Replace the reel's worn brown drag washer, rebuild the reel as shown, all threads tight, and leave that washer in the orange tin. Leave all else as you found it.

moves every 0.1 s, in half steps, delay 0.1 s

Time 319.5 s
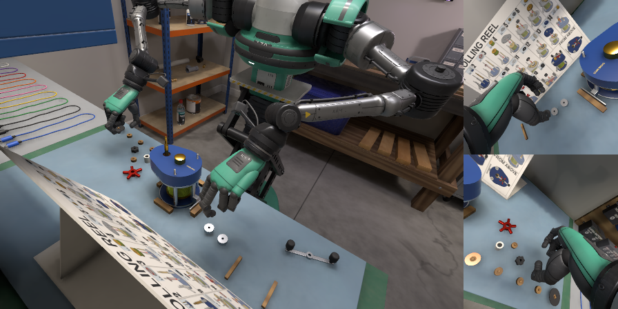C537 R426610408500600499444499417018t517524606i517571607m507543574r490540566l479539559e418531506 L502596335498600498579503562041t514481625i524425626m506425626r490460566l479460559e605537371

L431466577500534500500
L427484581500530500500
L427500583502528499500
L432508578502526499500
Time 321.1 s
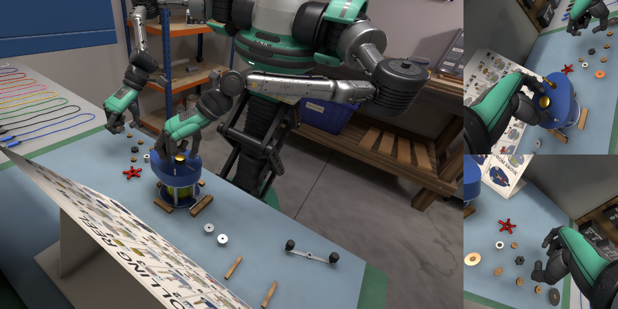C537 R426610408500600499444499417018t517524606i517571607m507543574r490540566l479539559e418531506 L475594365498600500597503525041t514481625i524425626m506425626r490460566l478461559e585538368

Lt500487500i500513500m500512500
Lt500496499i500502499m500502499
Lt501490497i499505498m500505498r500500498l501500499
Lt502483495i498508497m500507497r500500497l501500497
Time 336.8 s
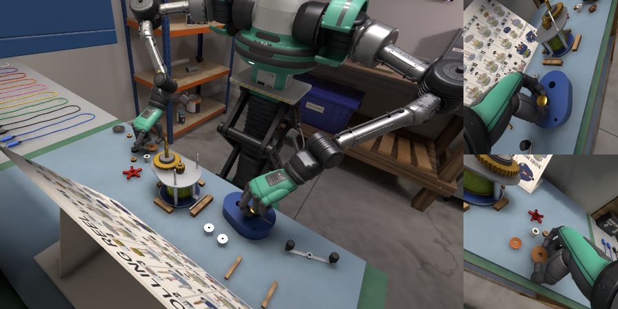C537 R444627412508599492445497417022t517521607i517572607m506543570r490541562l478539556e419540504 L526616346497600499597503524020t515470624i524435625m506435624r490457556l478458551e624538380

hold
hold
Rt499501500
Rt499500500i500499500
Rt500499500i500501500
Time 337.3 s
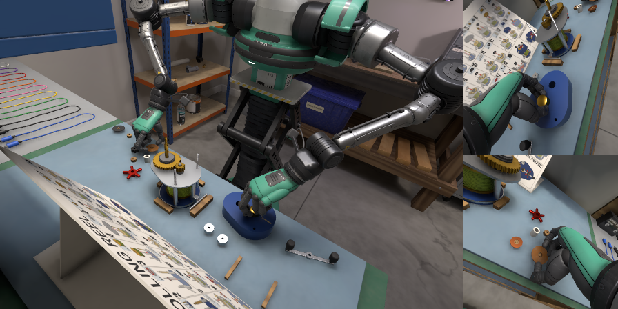C537 R444628412508599492445498417022t517521607i517572607m506543570r490541562l478539556e420540504 L526616346497600499597503524020t515470624i524435625m506435624r490457556l478458551e624538380

R500500500i500502500
Rt500498500i499503500
R500498500t499495500i499506500m500500502r500500502l500500502
R500482500m500500503
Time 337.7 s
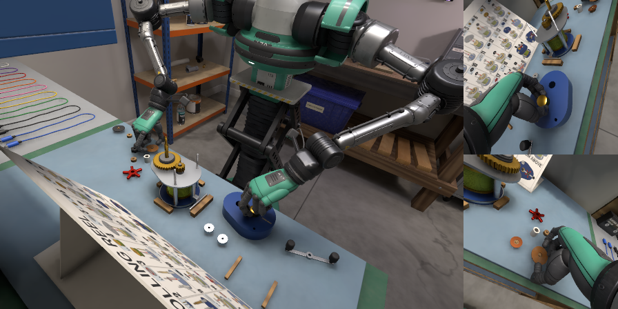C537 R443628412508599492445498417024t516519607i516574607m506543570r490541562l478539556e420540504 L526616346497600499597503524020t515470624i524435625m506435624r490457556l478458551e624538380

R500468500m500500503r500500502
R500476500t500499500m500500502r500500502l501500501
R500490500l501500501
Rm500500501r500499501 Lt501481494
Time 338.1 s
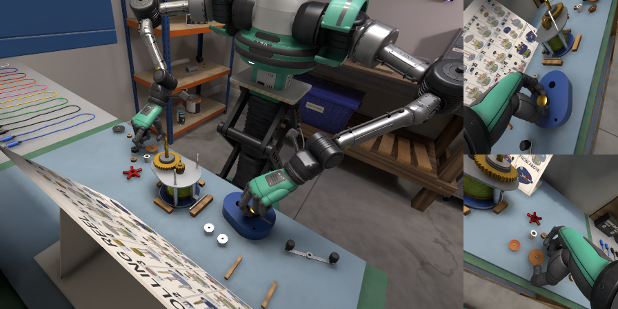C537 R444624412508599491445497417030t516515607i516579607m506543573r490541565l478539558e419539505 L526616346497600499597503524020t515470624i524435625m506435624r490457556l478458551e624538380

Rl500500501
R497498503
R485492510
R469486521
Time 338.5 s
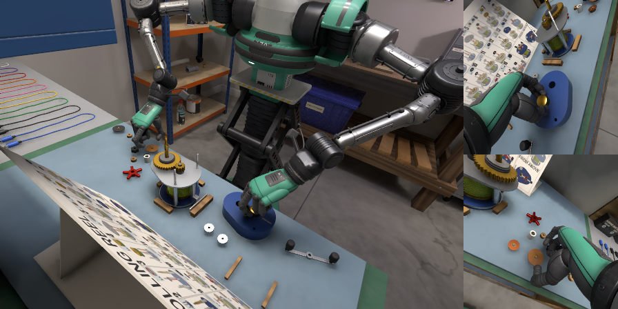C537 R443623412508599492445498417030t516515607i516579607m506543574r490540566l479539559e419539506 L526616346497600499597503524020t515470624i524435625m506435624r490457556l478458551e624538380

R449486535
R432488546502500499500
R423492550
R420496553503502501500
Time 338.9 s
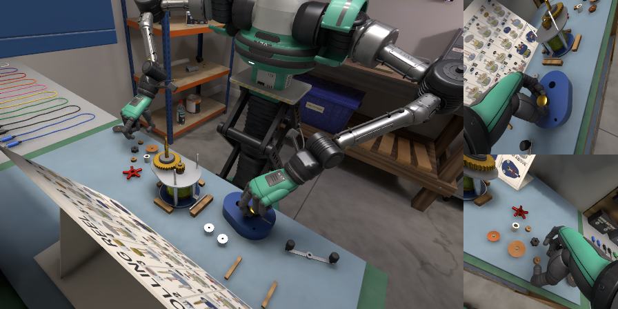C537 R433621418508599492445498417030t516515607i516579607m506543574r490540566l479539559e420535516 L526616346497600499597503524020t515470624i524435625m506435624r490457556l478458551e624538380

R419500556
R420502553503500501500
R427508548
R435512543503500501500
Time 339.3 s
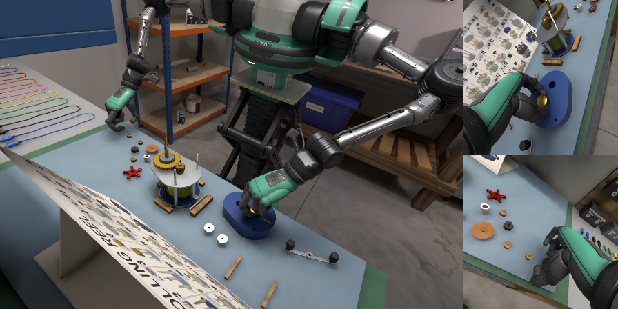C537 R414621431507600494444499417030t516515607i516579607m506543574r490540566l479539559e423531528 L526616346497600499597503524020t514470624i524435625m506435624r490457556l478458551e624538380

R451516534
R468514521
R485510510
hold
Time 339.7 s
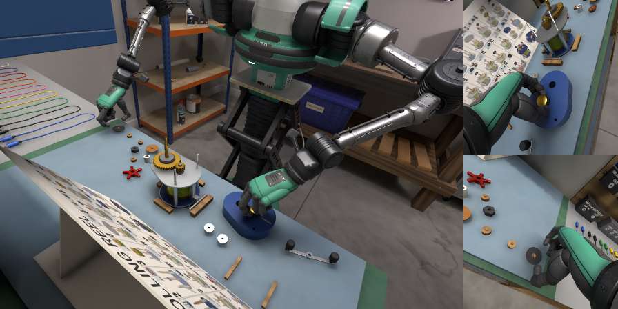C537 R405624437507600494444499417030t516515607i516579607m506543574r490540566l479539559e424531531 L526616346497600499597503524020t514470624i524435625m506435624r490457556l478458551e624538380

hold
hold
R505508496502500499500
R508516493
R508520493502500499500
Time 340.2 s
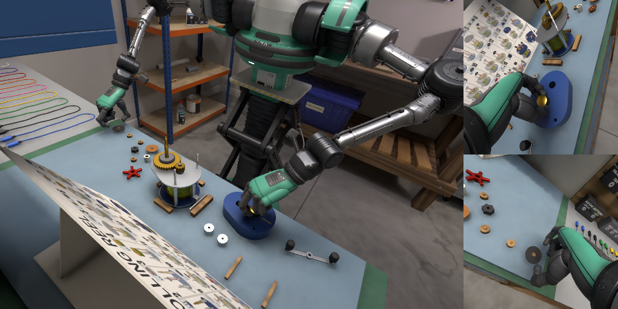C537 R405625437507600495444500417030t516515607i516579607m506543574r490540566l479539559e424531531 L526616346497600499597503524020t514470624i524435625m506435624r490457556l478458551e624538380

R506518493502500499500
R505510496
Rt500503499i500497500
Rt501508499i501491500
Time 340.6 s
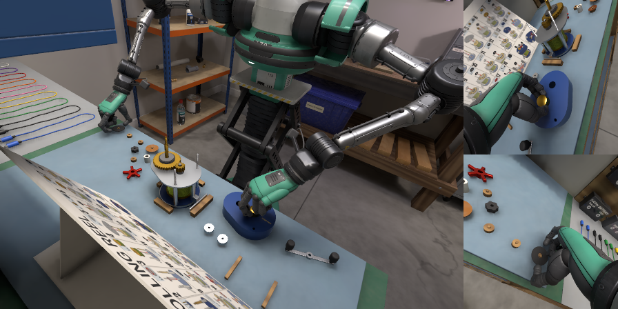C537 R406628436508600496445501417030t516515607i516579607m506543574r490540566l479539559e423532528 L526616346497600499597503524020t514470624i524435625m506435624r490457556l478458551e624538380

Rt500504500i500499500
Rt500502500i500499500m500500498r500501498l500500498
Rt500498500i500499500m501500500r500501500l501500500
R500500500t500499500i500496500m500500499r500500499l500500499
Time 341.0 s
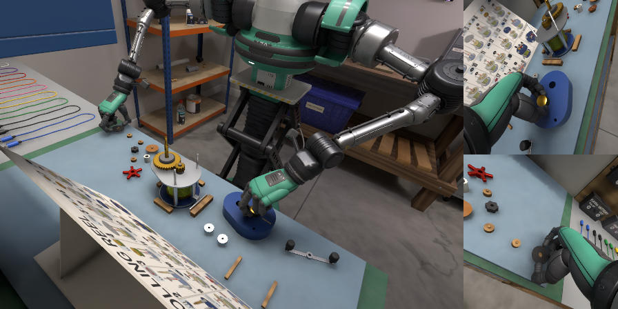C537 R406628436508600496444501417023t516520607i516574608m506543574r490540566l479539559e423532528 L526616346497600499597503524020t514470624i524435625m506435624r490457556l478458551e624538380

Rm500500498r500500498l500500499
Rt501504500i501496500m500500501r500500501l500500501
hold
Rt500501499i500498499m500500501r500500501l500500501
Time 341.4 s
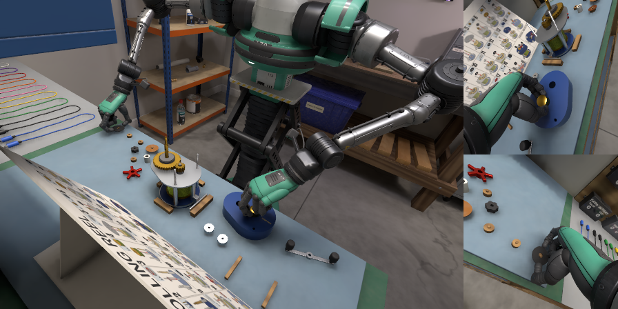C537 R406628436508600496444501417023t516520607i517571608m506543572r490540564l478539558e423532528 L526616346497600499597503524020t514470624i524435625m506435624r490457556l478458551e624538380

Rm500500498r500500498l500500498
R500498500m500500497r500500497
Rt500501500m500500497l501500497
hold
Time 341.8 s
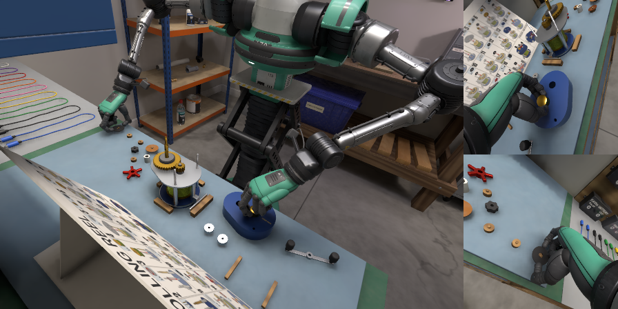C537 R406628436508600496444501417022t516520606i517571607m506543572r490540564l478539558e423532528 L526616346497600499597503524020t514470624i524435625m506435624r490457556l478458551e624538380

R501498502
hold
R500496500
R500494500m500500499r500501499
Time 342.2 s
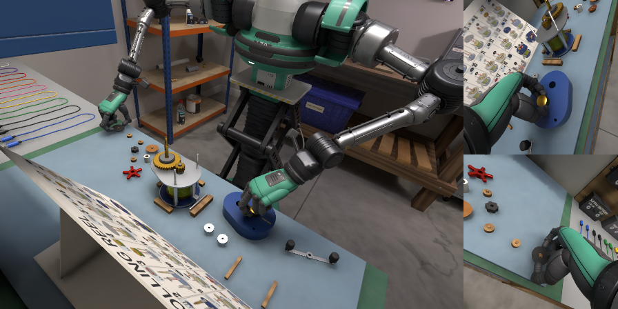C537 R406628436508600496444501417022t516520607i517571607m506543570r490540563l479539556e423532528 L526616346497600499597503524020t514470624i524435625m506435624r490457556l478458551e624538380

R500492500
R500490500
R502490499
R502492499
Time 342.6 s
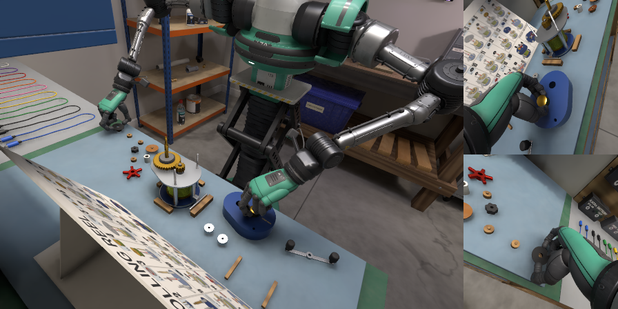C537 R406626436508600496444501417022t516520607i517571607m506543569r490541562l479539556e423532529 L526616346497600499597503524020t514470624i524435625m506435624r490457556l478458551e624538380

R500496500
hold
hold
R500484500
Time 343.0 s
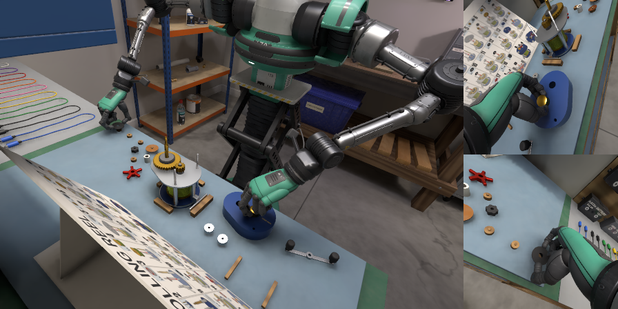C537 R406626436508600496444501417022t516520607i517571607m506543569r490541562l479539556e424532529 L526616346497600499597503524020t514470624i524435625m506435624r490457556l478458551e624538380

R501466497
R504444494
R510426492 Lt503481494i497511497m501509497
R513408489
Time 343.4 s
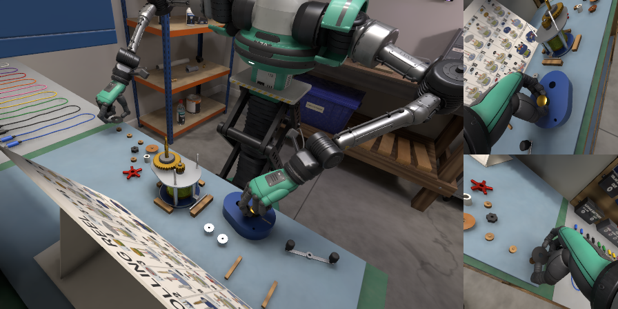C537 R407619435508600496444501417022t516520607i517571607m506543569r490541562l479539556e425530532 L526616346497600499597503524020t514470624i524435625m506435624r490457556l478458551e624538380

R516398485499500498500
R518394480
R522396474t499502499i500497500
R535408458499500498500
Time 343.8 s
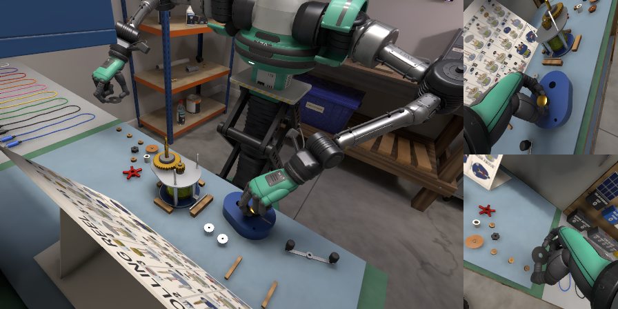C537 R410595431508600495444500417022t516520607i517571607m506543569r490541562l479539556e427527536 L526616346497600499597503524020t515470624i523435625m507435625r490457556l478458551e624538380

R550426442
R562454428e472490434 Le499500498
R570476421499500498500e469486417
R571488418e472484408
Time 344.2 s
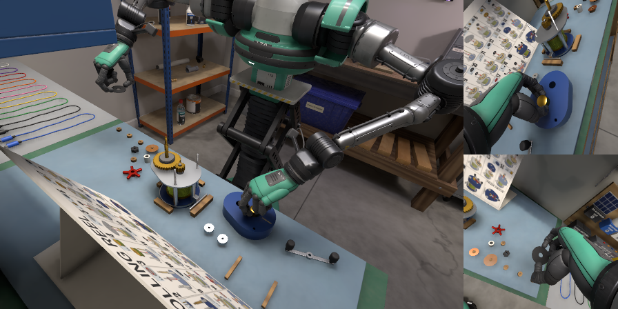C537 R421582418509600495444501417021t516521607i517571608m506543569r490541562l479539556e423526528 L526616346497600499597503524020t515470624i523435625m507435625r490457556l478458551e624538380

R575498417e477488399
R575500417e484494399
R575500417497500499500e494498393
R575500417e502498392
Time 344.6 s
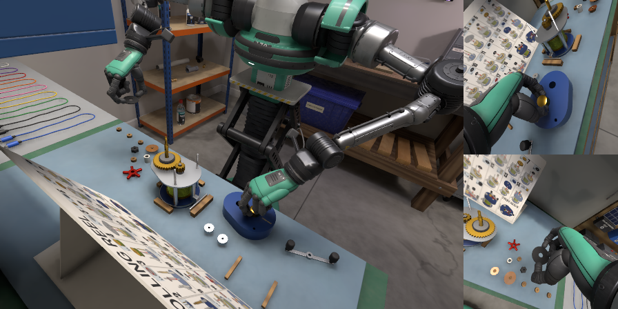C537 R437581401509599495444501417021t516521607i517571608m506543569r490541562l479539556e418523507 L526616346497600499597503524020t515470624i523435625m507435625r490457556l478458551e624538380

R573504417e509500393
R570510423e518502398
R565514429e521506412
R549512444497500499500e522506431
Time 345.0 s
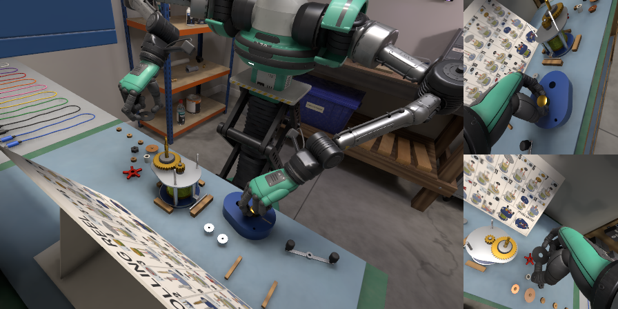C537 R451583385510599495444501417021t516521607i517571608m506543569r490541562l479539556e420523484 L526616346497600499597503524020t515470624i523435625m507435625r490457556l478458551e624538380

R533514463
R515506483
R505502496
hold
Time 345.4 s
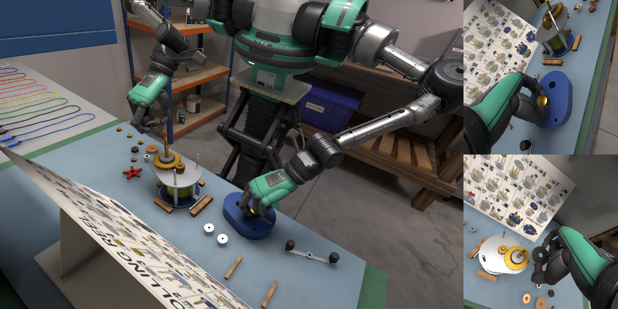C537 R458585376510599494444501417021t516521607i517571608m506543569r490541562l479539556e424524473 L526616346497600499597503524020t515470624i523435625m507435625r490457556l478458551e624537380

hold
R516500492
R531502481
R537502479 Lt502481494i499510497
R532502483
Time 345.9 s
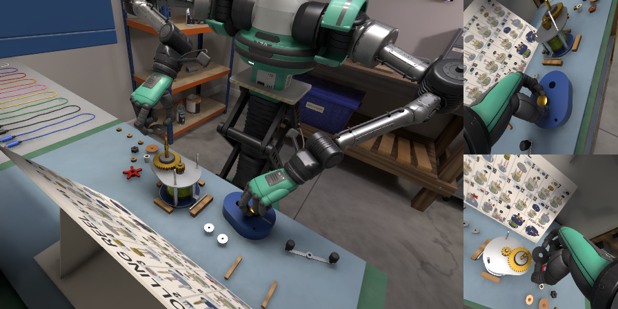C537 R461585375510599494444501417021t516521607i517571608m506543569r490541562l479539556e425525470 L526616346497600499597503524020t515470624i523435625m507435625r490457556l478458551e624537380

R518502491
R506504498
R500514500
R500526500
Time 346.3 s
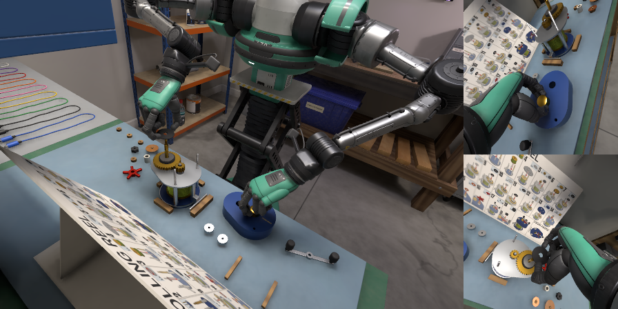C537 R466586372510599494444501417021t516521607i517571608m506543569r490541562l479539556e427525466 L526616346497600499597503524020t515470624i523435625m507435625r490457556l478458551e624537380

R500532500e501508497
R500530500
R500516500
R498508501
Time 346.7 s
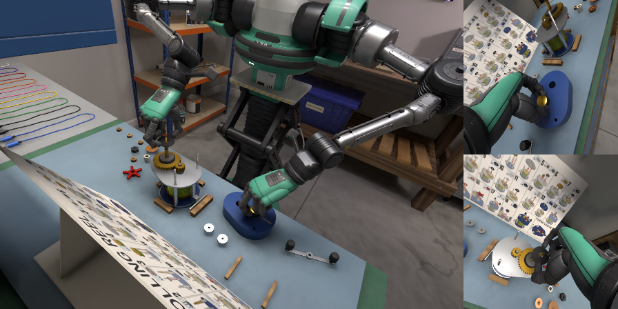C537 R466592372510599494444501417021t516521607i517571608m506543569r490541562l479539556e427528465 L526616346497600499597503524020t515470624i523435625m507435625r490457556l478458551e624538380

R500502500
R503500501
R503500501
R501500502
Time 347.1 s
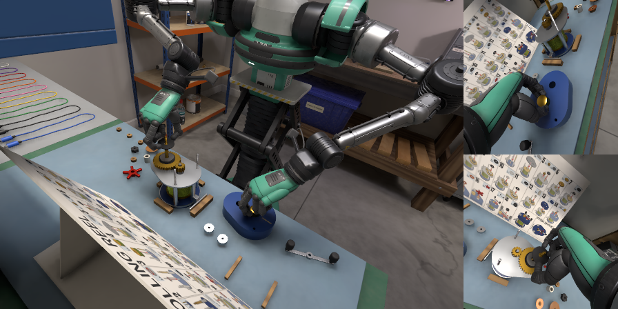C537 R466593372510599494444501417021t516521607i517571608m506543569r490541562l479539556e427528465 L526616346497600499597503524020t515470624i523435625m507435625r490457556l478458551e624538380

R499500503
R498500501
R499502498
hold
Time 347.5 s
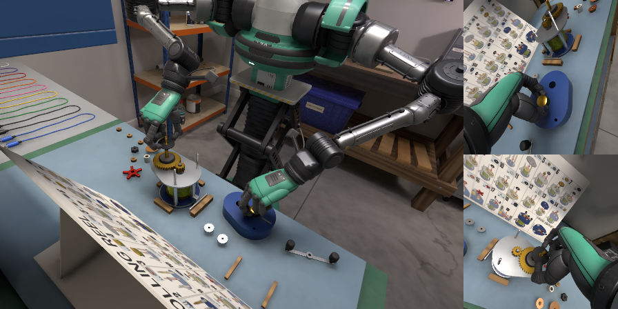C537 R466593372510599494444501417021t516521606i517571608m506543569r490541562l479539556e427528465 L526616346497600499597503524020t515470624i523435625m507435625r490457556l478458551e624538380

R500502500
R501502502
R501504502
hold
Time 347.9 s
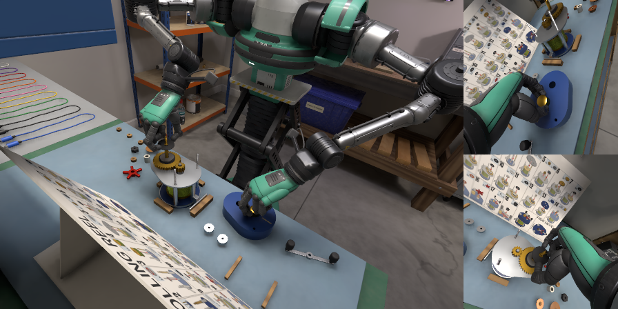C537 R466594372510599494444501417021t516521606i517571608m506543569r490541562l479539556e427529465 L526616346497600499597503524020t515470624i523435625m507435625r490457556l478458551e624538380

R500502500
hold
hold
hold
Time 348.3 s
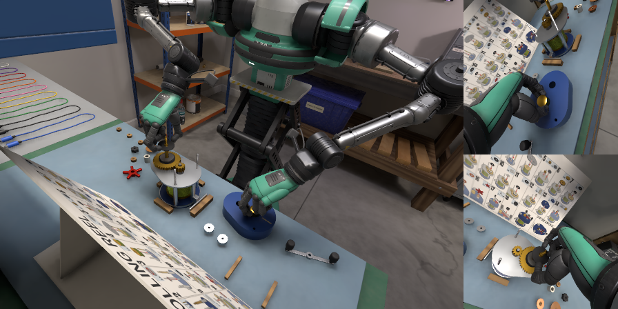C537 R466595372510599494444501417021t516521606i517571608m506543569r490541562l479539556e427529465 L526616346497600499597503524020t515470624i523435625m507435625r490457556l478458551e624538380

R500510500
R500522500
R501530502
R501528502
